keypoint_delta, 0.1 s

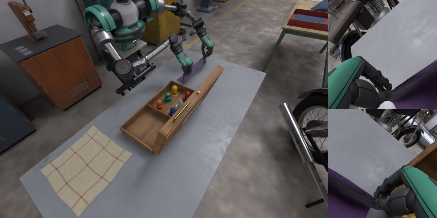R 119 593 837, 0 100 1, 77 1 -64, 0, tips 15 39 125, 24 50 126, 6 52 125, -10 43 56, -22 42 51. L 280 593 1030, -1 100 1, -77 -1 63, 0, tips 15 -36 125, 25 -47 125, 6 -49 125, -10 -43 56, -22 -42 51. Base. Camera 681, -4 75 66, 100 5 0

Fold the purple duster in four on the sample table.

R516526485502501500502501500t502518493i497491496m499492496r500500500l501500500 L516525486503501500503501500t502480493i496509496m499508496r500500500l501501501 B500500500
